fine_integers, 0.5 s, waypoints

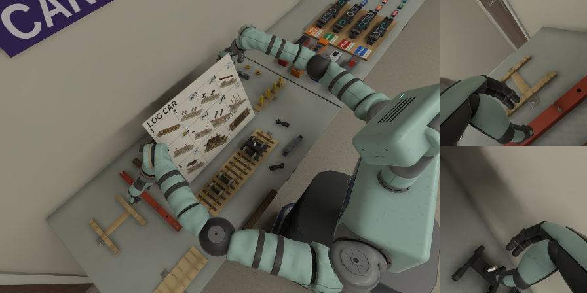R 733 -365 948, 0 0 -100, 100 3 0, 32, tips 12 17 105, 20 61 105, 6 62 105. L 715 289 927, 12 -2 -99, -21 -98 0, 37, tips 13 -14 105, 20 -64 105, 5 -64 105. Base. Camera 321 376 1711, 27 -42 -87, -88 -48 -4
73297,-36504,94832,-21844,-22553,16,3177,1243,1711,10455,2018,6128,10530,570,6169,10502,71491,28857,92737,31079,-3341,1882,3737,1270,-1431,10456,1985,-6449,10529,503,-6407,10524,0,0,0

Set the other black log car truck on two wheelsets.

73606,-36897,91548,-21841,-22554,18,3147,1256,1709,10457,2016,6133,10528,567,6127,10496,71251,29022,88672,31083,-3341,1876,3687,1275,-1514,10458,1987,-6346,10530,502,-6318,10527,-13,17,1
